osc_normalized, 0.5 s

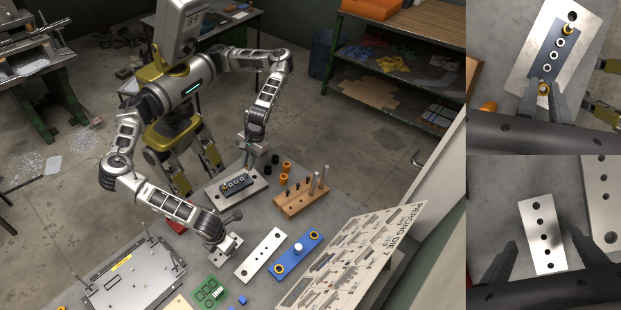R 521 -338 40, 2 25 -97, 100 -9 -1, 78. L 419 -71 115, -3 -25 -97, -100 8 1, 16. Base. Camera 836 -658 935, -44 53 -73, 79 61 -3

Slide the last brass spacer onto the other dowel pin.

[0.000, 0.000, 0.000, 0.000, 0.000, 0.000, -0.41, 0.000, -0.021, -0.065, 0.000, 0.000, 0.000, 0.86, 0.000, 0.000, 0.000]
